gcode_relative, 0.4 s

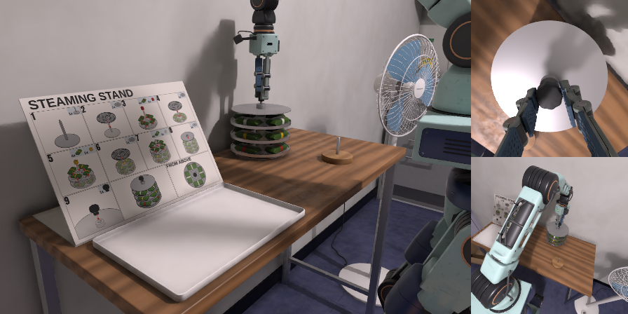R 610 -133 210, 0 0 -100, 81 -59 0, 34. Base. Camera 11 917 379, 53 -79 -31, -83 -56 1

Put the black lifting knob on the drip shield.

G91 G1 X0.2 Y0.1 Z-5.2 A0.0 B0.0 C0.0 S28.2
